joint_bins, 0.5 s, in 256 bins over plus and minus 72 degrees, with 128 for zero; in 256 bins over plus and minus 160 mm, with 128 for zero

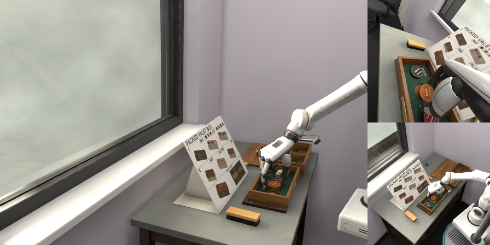R joints -9 -6 136 41 41 -99, 453 177 42, 0 1 -100, 54 84 1, 33, tips 21 29 176, 22 104 178, 9 61 96, -14 57 87, -30 57 78. Torso joints 367. Base. Camera -90 1534 703, 58 -77 -27, -80 -60 1

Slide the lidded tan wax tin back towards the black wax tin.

127 126 128 125 129 132 33 128 128 128 128 128 128 128 129 124 128 129 124 127 130 124 128 128 128 128
